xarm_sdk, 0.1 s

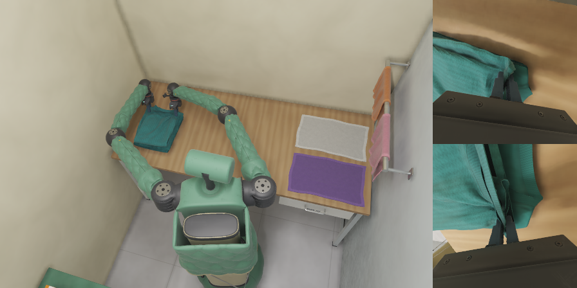R 866 310 888, -30 8 -95, 92 -24 -30, 7. L 919 515 888, -29 8 -95, 92 -24 -30, 8. Base. Camera -565 -146 2698, 54 8 -84, -1 -100 -10
right.set_servo_cartesian([865.7, 309.5, 888.0, -162.2, 0.0, 75.6])
right.set_gripper_position(56)
left.set_servo_cartesian([919.5, 514.8, 887.8, -162.5, -0.2, 75.5])
left.set_gripper_position(60)
base.move(0.0, 0.0, 0.0)

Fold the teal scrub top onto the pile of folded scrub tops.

right.set_servo_cartesian([866.5, 309.5, 887.1, -162.3, 0.1, 75.5])
right.set_gripper_position(39)
left.set_servo_cartesian([919.6, 514.9, 887.5, -162.4, -0.2, 75.6])
left.set_gripper_position(35)
base.move(-0.1, 0.0, 0.0)
